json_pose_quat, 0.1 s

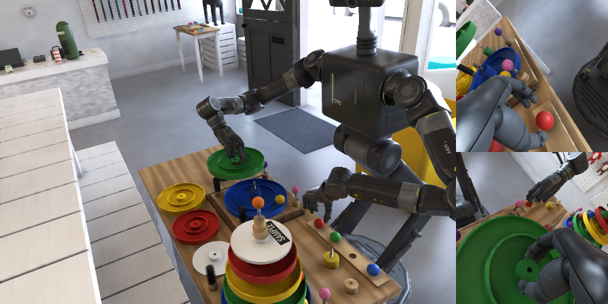R 432 -189 176, 0 -1 -100, -32 95 -1, 30, tips 15 21 124, 24 66 126, 7 67 125, -10 43 55, -22 42 51. L 282 129 62, 0 0 -100, 2 100 0, 47, tips 15 -16 124, 24 -78 125, 6 -78 125, -10 -40 66, -21 -39 59. Base. Camera 890 879 845, -33 -81 -48, -90 42 -10
{"right": {"position": [0.432, -0.189, 0.176], "rotation": [0.001, 0.161, -0.987, 0.005], "gripper": 0.030, "thumb": [0.015, 0.021, 0.124], "index": [0.024, 0.066, 0.126], "middle": [0.007, 0.067, 0.125], "ring": [-0.010, 0.043, 0.055], "little": [-0.022, 0.042, 0.051]}, "left": {"position": [0.282, 0.129, 0.062], "rotation": [0.000, 0.012, 1.000, -0.001], "gripper": 0.047, "thumb": [0.015, -0.016, 0.124], "index": [0.024, -0.078, 0.125], "middle": [0.006, -0.078, 0.125], "ring": [-0.010, -0.040, 0.066], "little": [-0.021, -0.039, 0.059]}, "base": [0.000, 0.000, 0.000]}

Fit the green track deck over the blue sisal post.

{"right": {"position": [0.412, -0.131, 0.165], "rotation": [0.000, 0.163, -0.987, 0.005], "gripper": 0.015, "thumb": [0.018, 0.044, 0.118], "index": [0.023, 0.053, 0.122], "middle": [0.006, 0.057, 0.121], "ring": [-0.010, 0.044, 0.055]}, "left": {"position": [0.282, 0.128, 0.063], "rotation": [0.001, 0.012, 1.000, 0.000], "little": [-0.021, -0.040, 0.059]}}
